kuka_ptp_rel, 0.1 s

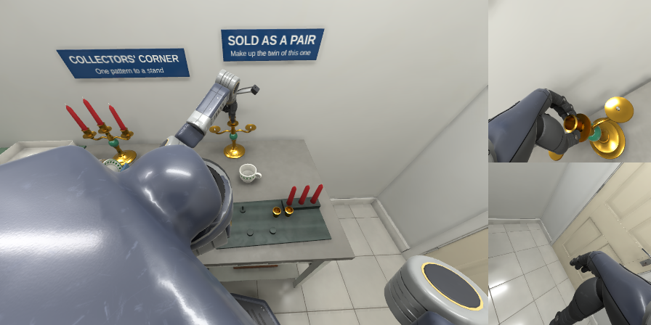R joints -26 72 86 123 -39 -103 -86, 398 -338 192, 0 0 -100, 100 0 0, 96, tips 15 -12 123, 21 106 124, 4 106 125, -13 107 122, -28 104 102. L joints 78 70 -54 65 34 -79 32, 444 690 212, -1 0 -100, -48 -88 0, 22, tips 16 -29 124, 24 -66 126, 6 -65 125, -9 -40 59, -21 -40 53. Torso joints 621. Base. Head 55 46. Camera 79 69 664, 39 57 -72, 82 -57 0

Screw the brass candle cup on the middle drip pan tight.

R: PTP_REL {A1 0.05, A2 0.03, A3 -0.07, A4 -0.02, A5 -0.06, A6 -0.05, A7 0.01}
L: PTP_REL {A1 0.80, A2 0.21, A3 1.44, A4 -2.25, A5 6.80, A6 1.74, A7 -13.49}
L: GRIP(7.0)
L: SET_ring({ring_x 0.1, ring_y -0.9, ring_z -1.3})
L: SET_little({little_x -0.4, little_y -1.1, little_z -1.9})
